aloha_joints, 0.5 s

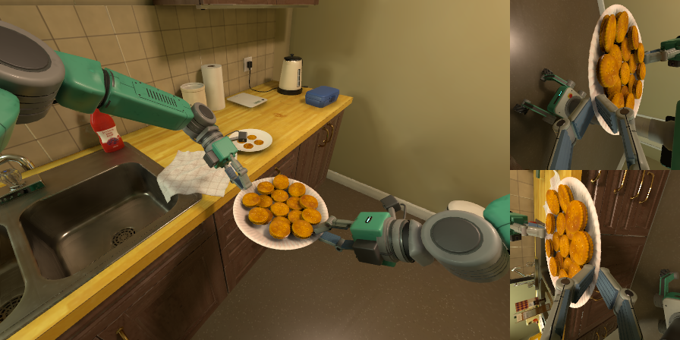R joints 125 30 34 136 -11 26 31, 420 -73 111, 41 68 -61, -33 -51 -79, 4. L joints 110 21 37 73 5 -69 -28, 531 119 112, -41 -68 -61, -32 -52 80, 4. Torso joints 382. Base. Camera 130 16 489, 77 15 -62, 19 -98 0
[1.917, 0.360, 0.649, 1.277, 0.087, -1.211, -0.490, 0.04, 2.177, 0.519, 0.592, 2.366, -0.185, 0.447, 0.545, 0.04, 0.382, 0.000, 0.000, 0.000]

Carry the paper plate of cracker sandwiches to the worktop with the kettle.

[1.914, 0.352, 0.648, 1.268, 0.089, -1.215, -0.484, 0.00, 2.175, 0.524, 0.591, 2.365, -0.190, 0.445, 0.541, 0.00, 0.383, 0.012, -0.015, 0.019]
